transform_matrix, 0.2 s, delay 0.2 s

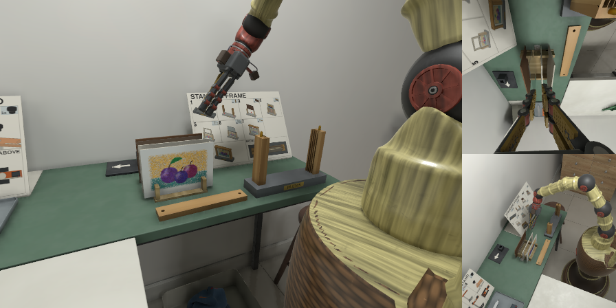R 602 -70 1034, 20 53 -83, -94 33 -2, 13. Base. Camera 16 414 1163, 66 -67 -35, -71 -71 3
matrix: -0.261 -0.944 0.201 0.602 -0.784 0.329 0.527 -0.070 -0.564 -0.020 -0.826 1.034; gripper: 0.013
base: 0.000 0.000 0.000

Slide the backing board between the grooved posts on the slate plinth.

matrix: -0.279 -0.942 0.189 0.671 -0.823 0.336 0.458 -0.008 -0.495 -0.028 -0.869 1.010
